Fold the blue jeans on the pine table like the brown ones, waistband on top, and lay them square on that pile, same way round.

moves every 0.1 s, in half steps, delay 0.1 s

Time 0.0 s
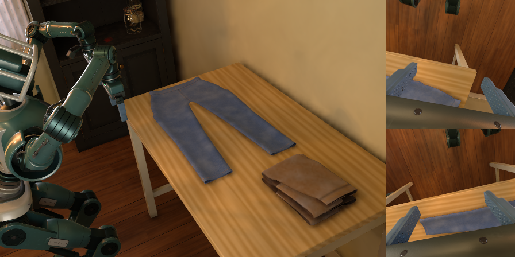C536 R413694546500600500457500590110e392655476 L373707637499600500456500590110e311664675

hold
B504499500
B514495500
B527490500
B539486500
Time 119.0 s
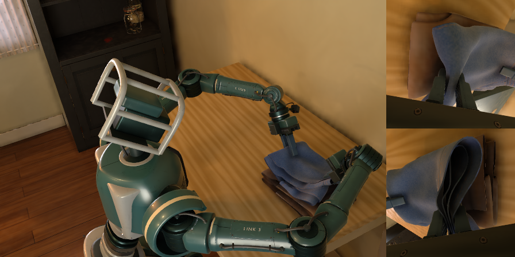C536 R580736486475582551543557430012e543702403 L558738521522585452544447427017e477687573

R500514500497500497500 L498514501506500504500
R500512500495500498500 L500510500505498502500
R500508500 L500508500
R500504500497498499500 L498506501503500501500
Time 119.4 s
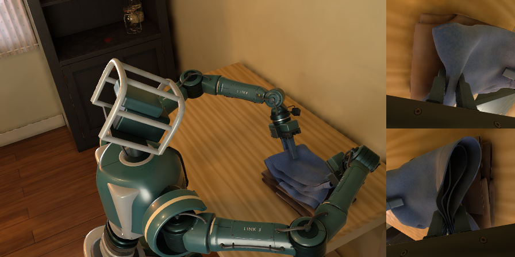C536 R580739486477584549544554428012e543703403 L559741521521587455545451426017e478687572

hold
L500500500
hold
hold
hold
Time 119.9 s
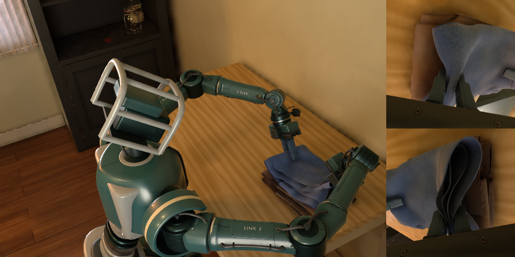C536 R580740486477585548545553428012e543703404 L558742521521587456545452425017e478687572

hold
R499502498
R499504498 L500504500
R500506500 L500506500
R500506500 L500506500
R500506500 L500506500
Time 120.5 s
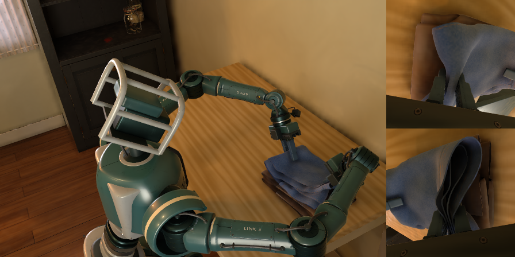C536 R580741486477585548545553428012e543703404 L558743521521587456545452425017e478688572

R500508500 L498508501
R500510500 L498508501
R500508500 L501508502
R500508500 L500508500
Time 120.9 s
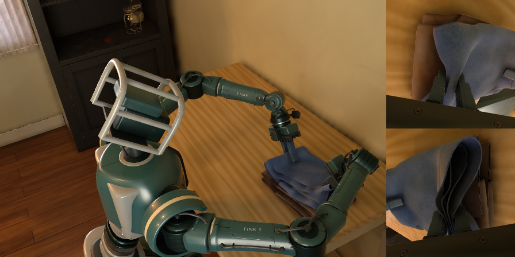C536 R580742486477585548545553428012e543704404 L558744521521587456545451425017e478689572

R500498500 L500498500
L498494501
hold
hold
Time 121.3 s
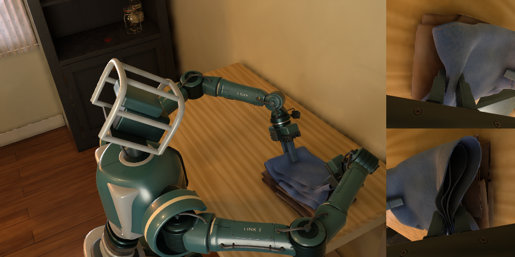C536 R580742486477585548545553428012e543704404 L558744521521587456545451425017e478688572

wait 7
R501504497486502492510 L500500504511500506510
R504504494473502485517 L496500506521500511513
R505502492467502483500 L496500506523498510500
R503498492469500486509 L496500506521500509506
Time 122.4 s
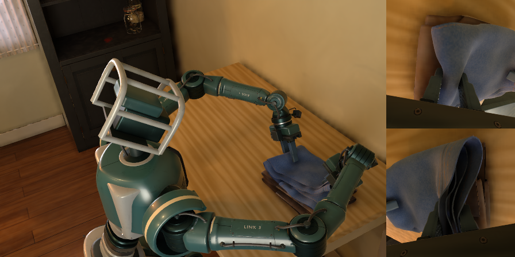C536 R581742485482590540547543423028e543701405 L558744521517591463547459422030e479686569

R505498492476500488500 L497498508516500507500
R507498491484500491508 L496500506511500506506
R505498492487500494500 L496500506510500505500
R503500492490500495509 L498498505510500505506
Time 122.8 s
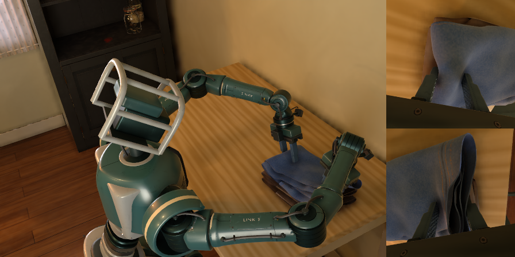C536 R582742483490597522549524417045e544697410 L557744523512596474549472418042e482683564

R505500492492500495500 L496498506508500505500
R505498492494500496508 L496500506506500504507
R506498493495500498500 L497500508505500502500
R505500492495500498508 L496500506505500502506
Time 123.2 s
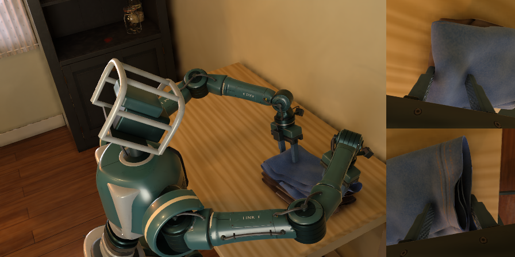C536 R583742481493598516550517415062e544695411 L556744524509598480550479416055e482682562

R505500492495500498500 L496500506505500502500
R505500492495500498509 L496500506505500502506
R505500492 L496498506
R505500492497500499508 L498498505503500501506
